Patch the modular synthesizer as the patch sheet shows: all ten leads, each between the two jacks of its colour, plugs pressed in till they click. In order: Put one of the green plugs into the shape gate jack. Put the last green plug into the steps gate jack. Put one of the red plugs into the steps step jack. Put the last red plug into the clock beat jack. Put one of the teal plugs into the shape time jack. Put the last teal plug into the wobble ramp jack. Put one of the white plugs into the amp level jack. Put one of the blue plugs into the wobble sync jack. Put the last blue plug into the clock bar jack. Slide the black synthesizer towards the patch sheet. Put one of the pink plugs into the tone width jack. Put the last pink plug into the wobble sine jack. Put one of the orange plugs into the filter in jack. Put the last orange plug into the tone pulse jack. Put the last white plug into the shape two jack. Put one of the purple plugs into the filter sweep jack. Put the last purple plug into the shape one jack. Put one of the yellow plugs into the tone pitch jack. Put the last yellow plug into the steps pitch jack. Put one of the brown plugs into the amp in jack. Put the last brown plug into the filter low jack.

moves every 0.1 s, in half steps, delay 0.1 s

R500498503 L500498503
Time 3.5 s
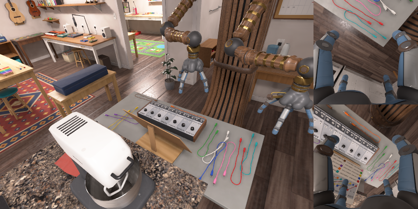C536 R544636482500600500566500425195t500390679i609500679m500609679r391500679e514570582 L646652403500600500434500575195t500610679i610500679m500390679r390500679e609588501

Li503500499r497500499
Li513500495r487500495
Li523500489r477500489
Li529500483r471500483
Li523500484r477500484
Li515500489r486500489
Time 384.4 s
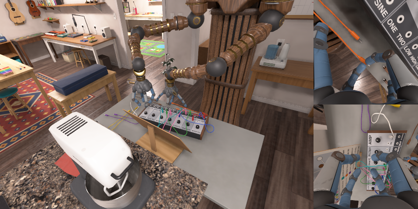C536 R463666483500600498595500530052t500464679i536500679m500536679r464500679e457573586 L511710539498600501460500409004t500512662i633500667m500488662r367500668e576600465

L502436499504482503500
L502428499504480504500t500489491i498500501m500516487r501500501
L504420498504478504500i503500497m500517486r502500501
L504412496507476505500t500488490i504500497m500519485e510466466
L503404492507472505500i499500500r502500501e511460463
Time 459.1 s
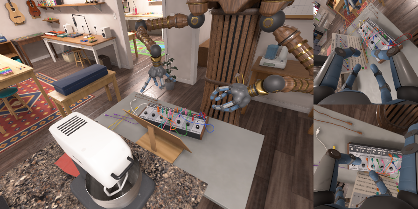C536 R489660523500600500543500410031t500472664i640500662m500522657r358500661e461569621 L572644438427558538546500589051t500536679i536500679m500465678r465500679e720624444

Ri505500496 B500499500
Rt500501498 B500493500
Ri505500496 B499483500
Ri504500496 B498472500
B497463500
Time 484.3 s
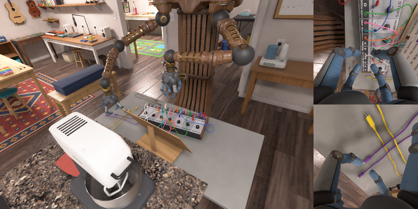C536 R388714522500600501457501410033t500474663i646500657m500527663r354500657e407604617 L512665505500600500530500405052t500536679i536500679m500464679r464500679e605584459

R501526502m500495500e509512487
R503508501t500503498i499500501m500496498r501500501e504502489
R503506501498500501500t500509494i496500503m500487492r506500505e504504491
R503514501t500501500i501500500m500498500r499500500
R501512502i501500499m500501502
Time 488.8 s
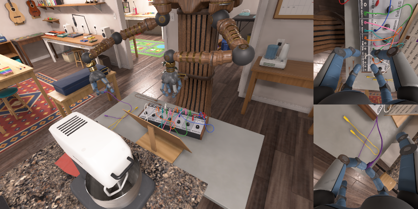C536 R381658522530590469438493422003t500490662i618500676m500513663r384500677e400590642 L512665505500600500530500405052t500536679i536500679m500464679r464500679e605584459

R492438502491506487500
R496458502494502492500
R501478502
R502490499499500498500
hold
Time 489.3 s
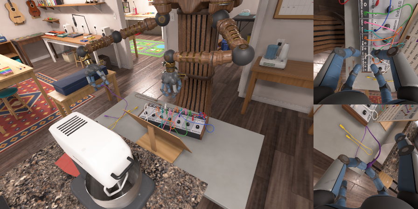C536 R379648522535586464435494424003t500490662i616500677m500513663r384500677e400589643 L512665505500600500530500405052t500536679i536500679m500464679r464500679e605584459

R504498500
hold
hold
hold
R504494500
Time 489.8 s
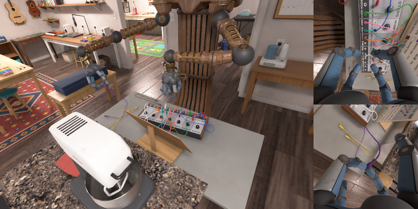C536 R379648522535586464435494424003t500490662i616500677m500513663r384500677e400589643 L512665505500600500530500405052t500536679i536500679m500464679r464500679e605584459

R507490501
R513486503500502500500
R520482504497502499500
R524476504
R530470505498502496500
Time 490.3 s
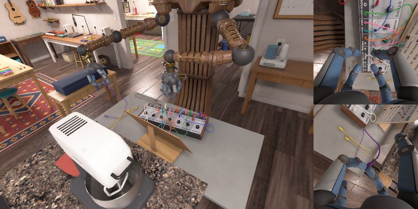C536 R383645523535586462434494425003t500490662i616500677m500513663r384500677e400589646 L512665505500600500530500405052t500536679i536500679m500464679r464500679e605584459

R535464507498502496500e498492510
R541460506496502496500e499490516
R546452508496502496500
R550446511496502496500
R554438509495502494500
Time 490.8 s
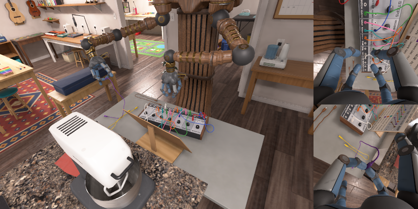C536 R394633525537583459432494427003t500490662i616500677m500513663r384500677e400586653 L512665505500600500530500405052t500536679i536500679m500464679r464500679e605584459

R558430509494504492500e498486519
R561426510494504492500
R561418514494504492500
R562414521494502492500e501482524
R559418529494502492500e503482528
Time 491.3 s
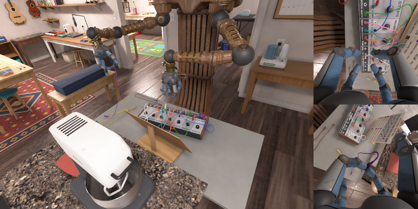C536 R410612528540578453429494430003t500490662i616500677m500513663r384500677e400581662 L512665505500600500530500405052t500536679i536500679m500464679r464500679e605584459

R553422534493504490500e505486533
R541426542493504490500
R532434547493504490500
R521442552493502490500
R512448559493502490500
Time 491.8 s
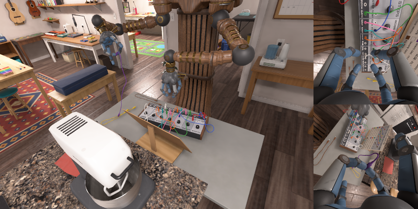C536 R420593540544572446426495433003t500490662i616500677m500513663r384500677e403579674 L512665505500600500530500405052t500536679i536500679m500464679r464500679e605584459

R501456564493504490500e522510554
R494466568493504490500e526512556
R486476570494502492500
R481484570494502492500
R476492568496502491500
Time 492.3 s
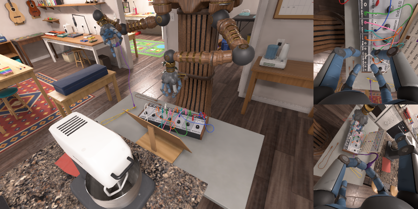C536 R417584558547565440423497437003t500490662i616500677m500513663r384500677e412584691 L512665505500600500530500405052t500536679i536500679m500464679r464500679e605584459

R473500567496502493500e529522541
R473506563497502495500
R473512558497502495500
R474514551i500500499m500464461
R474514542498500496500
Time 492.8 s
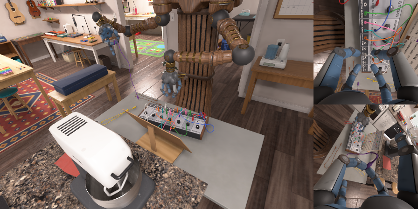C536 R409587575549560436421499439003t500490662i616500677m500513663r384500677e420592701 L512665505500600500530500405052t500536679i536500679m500464679r464500679e605584459

R478512533498500496500e512512512
R482512527499502498500
R488510521
R493508517499500498500
R496506511
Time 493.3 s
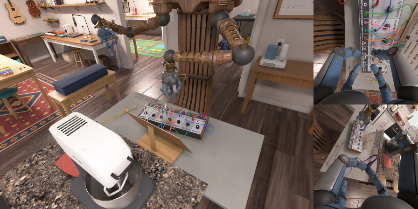C536 R403590582550557435421500439003t500490662i616500677m500513663r384500677e424595704 L512665505500600500530500405052t500536679i536500679m500464679r464500679e605584459

R500504504
hold
hold
hold
hold
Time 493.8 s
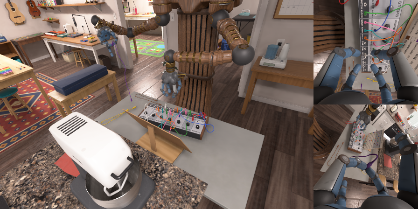C536 R403591582550557435421500439003t500490662i616500677m500513663r384500677e424596704 L512665505500600500530500405052t500536679i536500679m500464679r464500679e605584459

hold
hold
hold
hold
hold
